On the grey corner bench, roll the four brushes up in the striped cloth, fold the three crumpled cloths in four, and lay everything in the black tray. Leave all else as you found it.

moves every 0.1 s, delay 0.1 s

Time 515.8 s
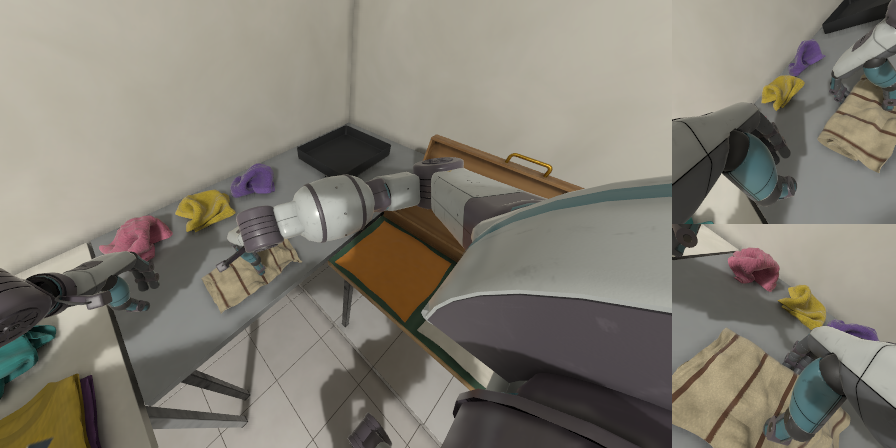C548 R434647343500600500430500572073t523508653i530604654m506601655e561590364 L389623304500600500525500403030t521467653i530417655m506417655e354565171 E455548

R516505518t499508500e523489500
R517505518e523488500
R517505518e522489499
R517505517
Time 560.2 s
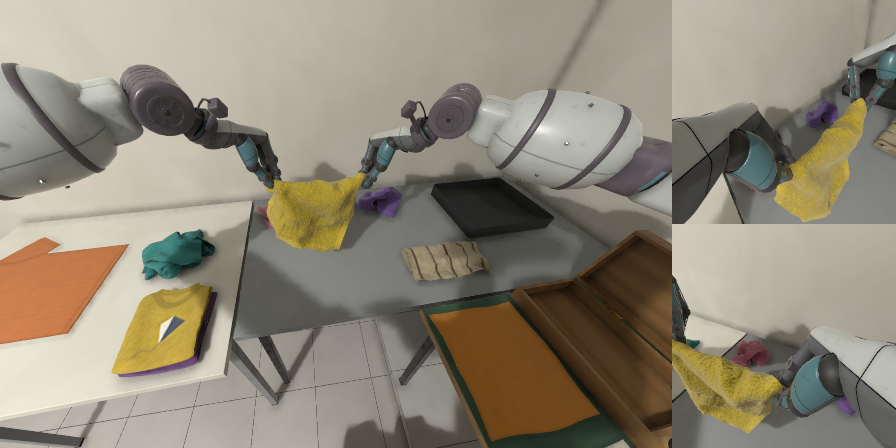C542 R518581383458589483469503595000t522547654i531563655m505556653e643549300 L457575372533594495478502402000t521450653i532435656m507445652e348534270 E490542

R500491500503500498500 L498504501498491500500
R500491501 L499501501499494500500
L500502500499496500500
hold
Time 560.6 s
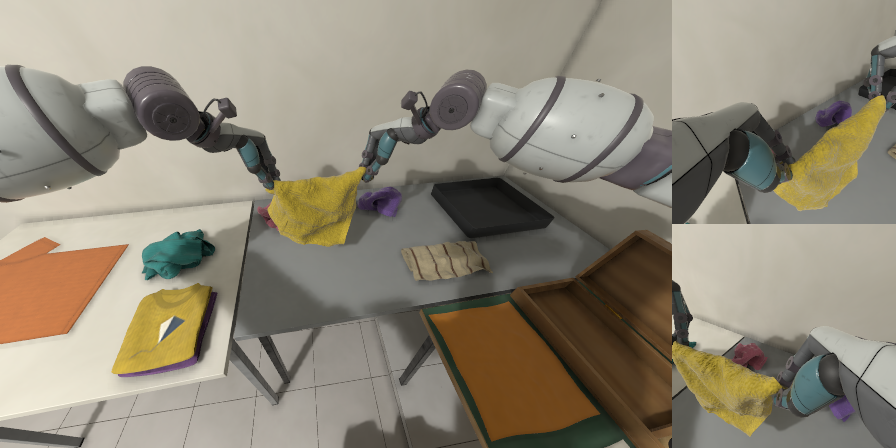C542 R518577383460590486469500595000t522547654i531563655m505556653e642546301 L456576372534594496490500400000t521450653i532435656m507445652e348533271 E490542

hold
hold
R499500500501501500500
hold
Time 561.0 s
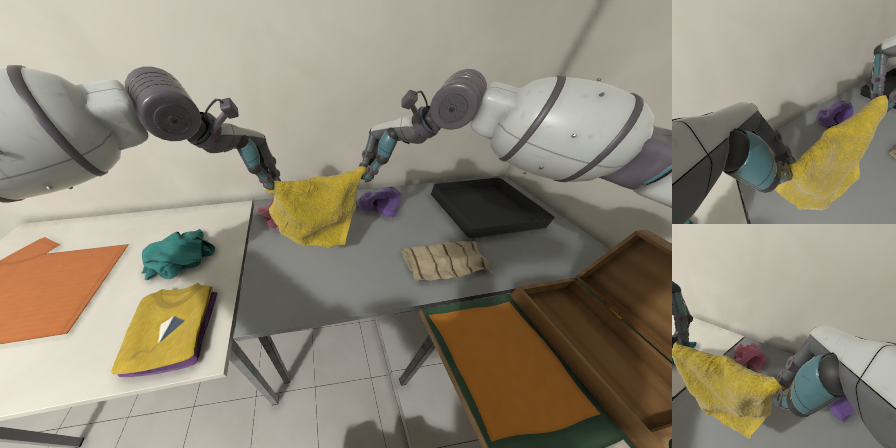C542 R518577383460590487469500595000t522547654i531563655m505556653e642546301 L456577372534594496491499400000t521450653i532435656m507445652e349533271 E490542

R500500500500500500500
hold
hold
hold
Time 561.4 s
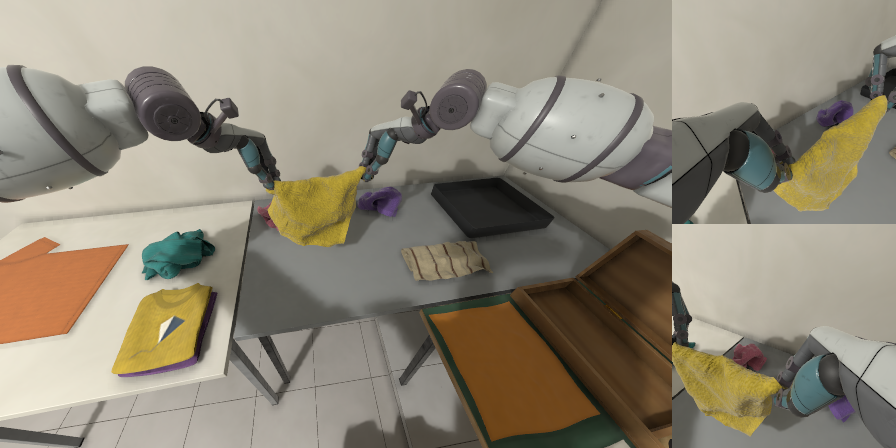C542 R518577383460591487469500595000t522547654i531563655m505556653e642546301 L456576372534594496491499400000t521450653i532435656m507445652e349533271 E490542

hold
hold
hold
hold
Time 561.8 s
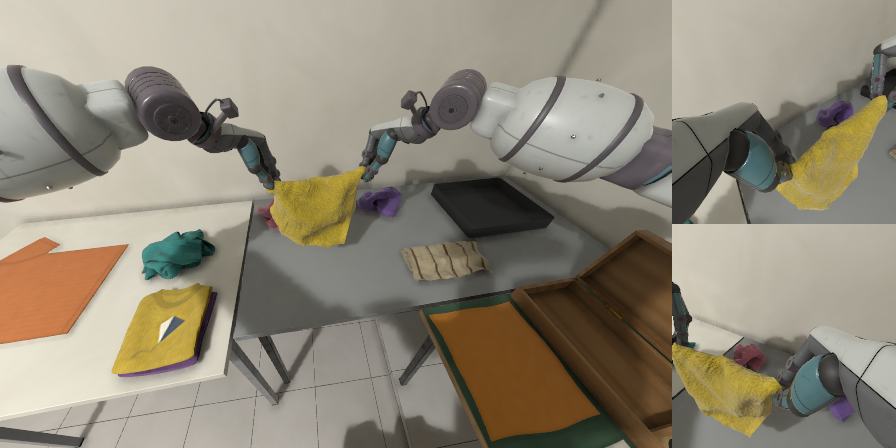C542 R518577383460591487469500595000t522547654i531563655m505556653e642546301 L456576372534594496491500400000t521450653i532435656m507445652e349533271 E490542

hold
hold
hold
hold
R501503506 L500503507
